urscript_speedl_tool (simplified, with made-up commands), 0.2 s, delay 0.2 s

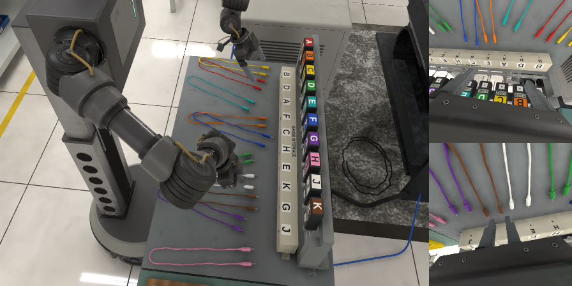R 97 1098 634, 50 86 -6, 10 1 99, 22. L 164 952 1045, 51 84 -19, 35 0 94, 110. Base. Camera 1178, 0 81 59, 100 -1 0

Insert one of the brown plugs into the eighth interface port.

right: speedl(in_tool([0.003, 0.001, 0.120, 0.00, 0.01, 0.02]), a=5)
right: rq_move(205)
left: speedl(in_tool([0.000, 0.000, 0.000, 0.00, 0.00, 0.00]), a=5)
left: rq_move(0)
set_base([0.000, 0.000, 0.00])
